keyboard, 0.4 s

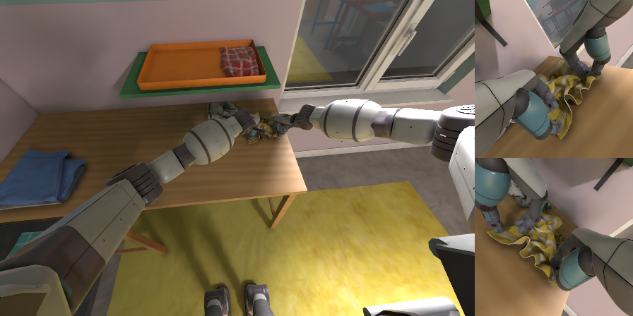R 224 728 685, -2 100 5, -40 -5 92, 0, tips 22 53 151, 30 69 154, 6 67 153. L 82 713 663, 3 100 8, -28 9 -96, 26, tips 21 -35 153, 30 -81 154, 6 -81 154. Base. Head -6 54. Camera 748, 0 81 58, 100 0 0

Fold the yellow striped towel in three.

R> middle 0 -1 0 L> z15 thumb 0 4 0 index 0 -4 0 middle 0 -4 0
